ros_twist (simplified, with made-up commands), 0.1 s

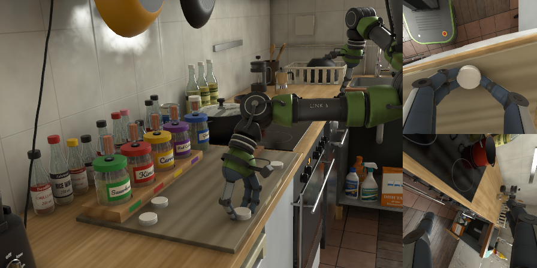R 351 -423 230, 61 -44 -65, 53 -38 76, 126, tips 0 -75 146, 12 74 147, -12 74 147. L 315 384 24, 0 0 -100, 16 99 0, 33, tips 0 25 144, 12 -27 147, -12 -24 146. Base. Camera -113 1100 460, 57 -77 -28, -81 -58 -6

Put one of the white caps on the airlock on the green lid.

right_twist: {linear: {x: 0.000, y: 0.000, z: 0.000}, angular: {x: 0.00, y: 0.00, z: 0.00}}
right_gripper: {position: 0.126}
right_thumb: {thumb_x: 0.000, thumb_y: 0.000, thumb_z: 0.000}
right_index: {index_x: 0.000, index_y: 0.000, index_z: 0.000}
right_middle: {middle_x: 0.000, middle_y: 0.000, middle_z: 0.000}
left_twist: {linear: {x: 0.019, y: 0.009, z: 0.085}, angular: {x: 0.00, y: 0.00, z: 0.00}}
left_gripper: {position: 0.019}
left_thumb: {thumb_x: 0.000, thumb_y: 0.000, thumb_z: 0.000}
left_index: {index_x: 0.000, index_y: 0.000, index_z: 0.000}
left_middle: {middle_x: 0.000, middle_y: 0.000, middle_z: 0.000}
cmd_vel: {linear: {x: 0.000, y: 0.000}, angular: {z: 0.00}}
